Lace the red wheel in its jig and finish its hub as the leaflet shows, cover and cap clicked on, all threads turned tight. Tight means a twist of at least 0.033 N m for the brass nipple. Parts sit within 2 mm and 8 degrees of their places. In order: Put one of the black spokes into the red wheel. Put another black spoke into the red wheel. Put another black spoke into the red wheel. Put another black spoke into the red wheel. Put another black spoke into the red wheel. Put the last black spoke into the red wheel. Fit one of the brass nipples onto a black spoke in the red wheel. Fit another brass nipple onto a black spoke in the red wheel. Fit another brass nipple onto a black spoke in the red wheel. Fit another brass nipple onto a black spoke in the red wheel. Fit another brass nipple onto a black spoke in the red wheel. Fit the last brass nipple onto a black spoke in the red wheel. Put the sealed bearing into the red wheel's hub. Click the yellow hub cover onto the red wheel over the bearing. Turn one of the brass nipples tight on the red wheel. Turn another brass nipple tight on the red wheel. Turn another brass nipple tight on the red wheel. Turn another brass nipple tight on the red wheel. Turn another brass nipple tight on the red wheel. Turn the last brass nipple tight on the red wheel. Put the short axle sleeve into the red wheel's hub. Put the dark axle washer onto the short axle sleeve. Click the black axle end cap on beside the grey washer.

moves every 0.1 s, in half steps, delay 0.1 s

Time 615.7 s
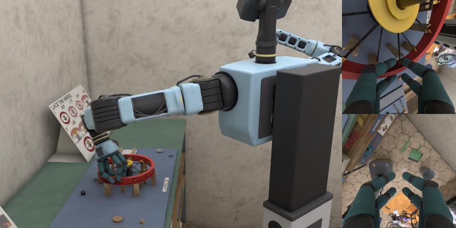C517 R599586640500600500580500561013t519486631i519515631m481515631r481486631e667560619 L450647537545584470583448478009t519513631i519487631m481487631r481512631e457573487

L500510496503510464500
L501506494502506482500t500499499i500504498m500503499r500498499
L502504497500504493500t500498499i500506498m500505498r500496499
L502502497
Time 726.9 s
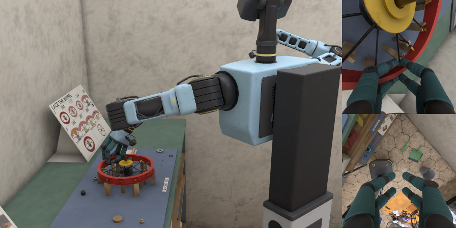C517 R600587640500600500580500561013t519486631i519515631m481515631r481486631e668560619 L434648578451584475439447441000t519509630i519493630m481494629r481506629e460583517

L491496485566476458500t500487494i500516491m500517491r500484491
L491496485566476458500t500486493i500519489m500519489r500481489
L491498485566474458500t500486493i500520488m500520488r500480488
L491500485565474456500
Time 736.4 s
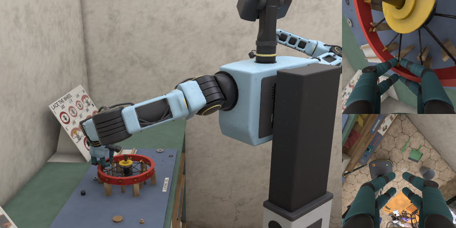C517 R599586639500600500580500561013t519486631i519515631m481515631r481486631e667560619 L432648574505585553467551421003t518509630i519489631m481492629r481508629e460578479

L511484509438524546500m500498500r500502500
L514488516416532559500m500499500r500501500
L514490523404536567500t500503501i500498501m500496502r500504502
L513498525401538568500t500500501i500503500m500499501r500501501
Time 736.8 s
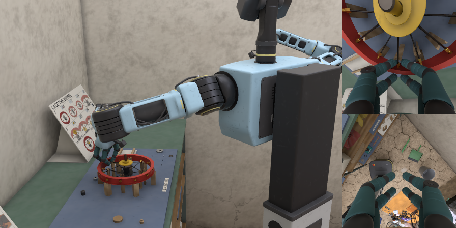C517 R599586639500600500580500561013t519486631i519515631m481515631r481486631e667560619 L434647575487597519445509417006t518511630i519489630m481489629r481511629e458580488

L513502525402536566500t500502501i500499501m500497502r500502502
L510506518414530555500t500499500i500502500m500501500r500499500
L507508511430524544500t500501501i500498501m500500501r500501501
L504508505453516530500e525506581
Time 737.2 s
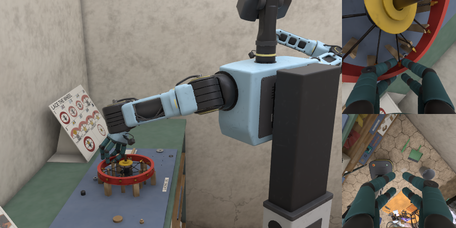C517 R600587640500600500580500561013t519486631i519515631m481515631r481486631e668560619 L435648578450582472439443445006t518512631i519489631m481488630r481512631e461585519

L502506501471510520500t500498501i500500501m500502501r500498501
L499502497485504509500t500497499i500505499m500504499r500496499
Lt500496498i500506498m500505498r500494498
Lt500496498i500506498r500495498
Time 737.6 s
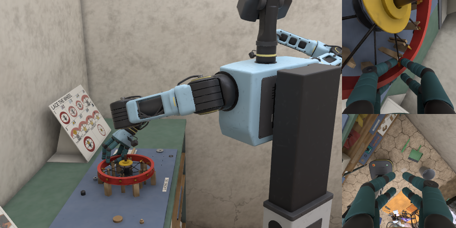C517 R600586640500600500580500561013t519486631i519515631m481515631r481486631e668560619 L435648578442573464442432455004t518510631i519490631m481490631r481511631e463585524

Lm500503499
L501500498
Lt500498500
hold
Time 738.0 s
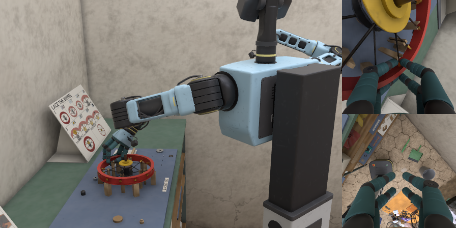C517 R600586640500600500580500561013t519486631i519515631m481515631r481486631e668560619 L435649578442573464442432456001t518509630i519491631m481492630r481507630e463585525

hold
hold
Lt500497499
Lt500494498i500508497m500506498r500494498
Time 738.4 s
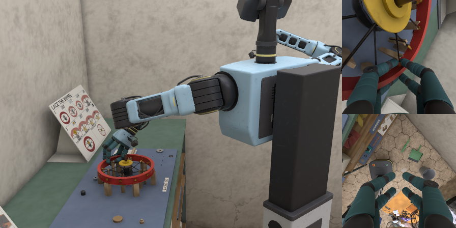C517 R600586640500600500580500561013t519486631i519515631m481515631r481486631e668560619 L435649578442573464442432456001t518510631i519492630m481492630r481507630e463585525

L499500497t500493497i500510496m500508497r500492497
L498498496510498495500t500493497i500511496r500492497
L499496494523494489500t500493497m500508497r500492497
L495494492540486478500
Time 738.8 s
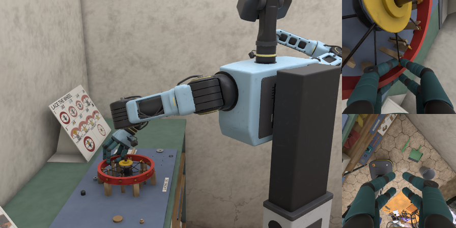C517 R600587640500600500580500561013t519486631i519515631m481515631r481486631e667560619 L434649578443575466441434453000t518509631i519492631m481494629r481506629e463585525

L493494489554480470500t500491496i500513494m500510495r500490495
L491494488563478464500t500489495i500515492m500512493r500487493
L492494486565476460500t500487494i500517491m500515492r500485492
L491496485566476458500t500486493i500520489m500517490r500483490
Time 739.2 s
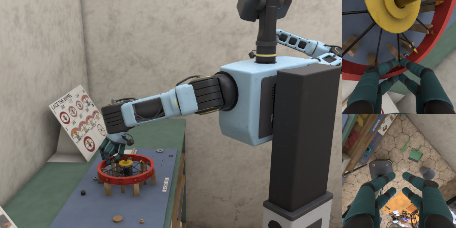C517 R600586640500600500580500561013t519486631i519515631m481515631r481486631e668560619 L434648577461591486438463430000t518509630i519493630m481494629r481505629e459583512

L491496485566476458500t500485492i500522487m500519489r500481489
L491498485566476458500t500484492i500523486m500520488r500480488
L493500484565474456500
L493502484563474455500
